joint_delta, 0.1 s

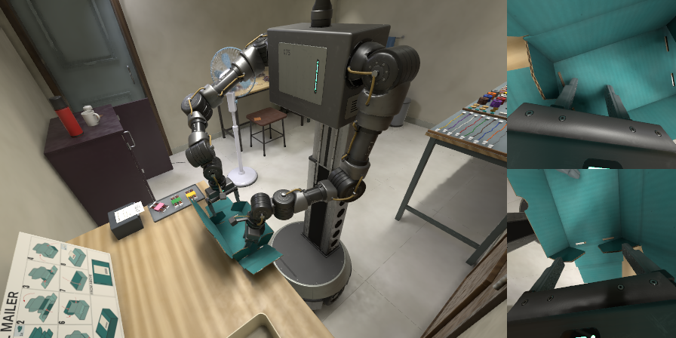R joints 64 11 -99 79 -71 -17 66, 450 -84 883, -8 4 -100, 100 -1 -8, 107. L joints 2 -2 -20 88 -11 -71 -2, 459 78 817, 29 -19 -94, -54 -84 0, 50. Torso joints 929. Base. Camera 690 583 1584, -41 -69 -60, -83 56 -8

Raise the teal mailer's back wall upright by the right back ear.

R493497496483512500486477 L502500499488503506501501 T499 B500500500
